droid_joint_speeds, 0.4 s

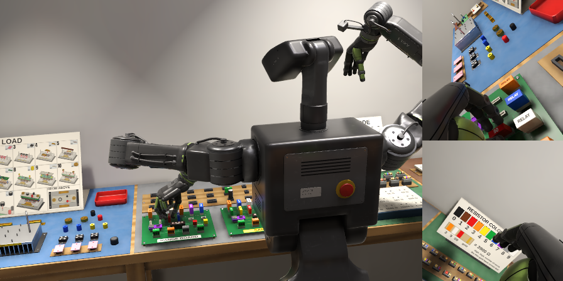R joints 133 57 -82 99 -85 102 -138, 424 -283 469, 0 0 -100, 100 0 0, 96, tips 15 -12 123, 21 106 124, 4 106 125, -13 107 122, -28 104 102. L joints 87 56 -110 113 61 -106 151, 399 365 39, -3 6 -100, 2 -100 -6, 11, tips 14 -34 124, 24 -60 125, 4 -60 124, -10 -43 56, -22 -42 51. Torso joints 445. Base. Camera -997 371 753, 94 -11 -31, -13 -99 -5

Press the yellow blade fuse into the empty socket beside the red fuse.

[0.00, 0.00, 0.00, -0.01, 0.00, 0.00, 0.00, 0.00, 0.000, 0.000, 0.000, 0.000, 0.000, 0.000, 0.000, 0.000, 0.000, 0.000, 0.000, 0.000, 0.000, 0.000, 0.000, 0.12, -0.19, 0.02, 0.12, -0.01, -0.08, -0.13, 0.86, 0.001, 0.003, 0.000, 0.000, 0.000, 0.000, 0.004, 0.003, 0.001, 0.001, 0.004, 0.015, 0.000, 0.005, 0.012, -0.001, 0.000, 0.000, 0.000]
